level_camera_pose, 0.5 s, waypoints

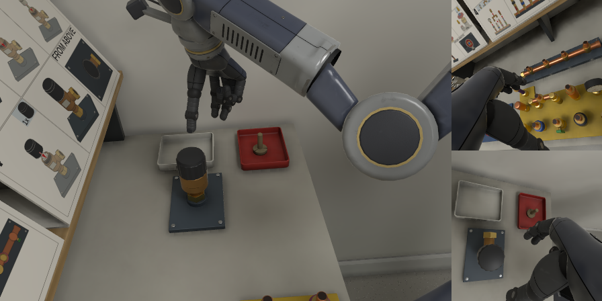R -55 377 532, -16 94 -31, 43 35 83, 83, tips 14 -2 124, 24 96 126, 6 95 125, -10 41 64, -21 39 59. L 128 328 107, 0 100 0, 94 0 35, 96, tips 15 12 123, 21 -106 124, 4 -106 125, -13 -107 122, -28 -104 102. Base. Camera 591, -4 65 76, 100 6 0
R486594383484594469543535583083t500500500i500500500m500500500r500500500l500500500 L532582277500600500594500535096t500500500i500500500m500500500r500500500l500500500 B500500500

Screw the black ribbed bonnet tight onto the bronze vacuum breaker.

R494589383495594466514534593083r500499501
